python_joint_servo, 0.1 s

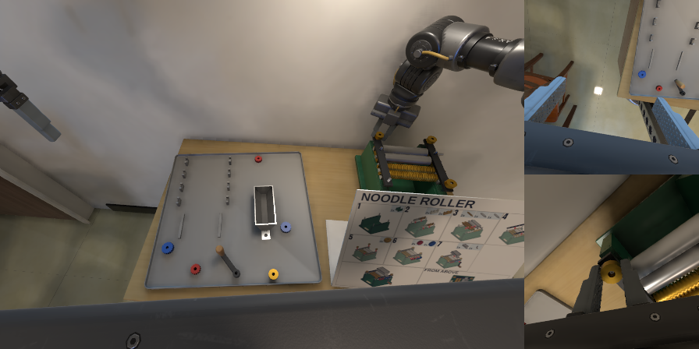R joints 95 39 -111 68 -75 10 155, 605 -410 150, 0 0 -100, -57 -82 0, 24. L joints 151 50 -135 118 -80 34 136, 420 400 396, 0 0 -100, -17 -98 0, 110. Torso joints 805. Base. Head -3 56. Camera 121 -4 669, 56 -3 -83, -5 -100 0
right.servo_j([1.662, 0.679, -1.932, 1.193, -1.310, 0.176, 2.707])
right.gripper.move(0.024)
left.servo_j([2.630, 0.879, -2.356, 2.053, -1.395, 0.587, 2.366])
left.gripper.move(0.110)
torso.move(0.805)
base.move(0.000, 0.000, 0.000)
head.move(-0.055, 0.977)

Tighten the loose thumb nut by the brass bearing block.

right.servo_j([1.660, 0.677, -1.930, 1.189, -1.312, 0.175, 2.740])
right.gripper.move(0.037)
left.servo_j([2.629, 0.879, -2.356, 2.053, -1.394, 0.586, 2.366])
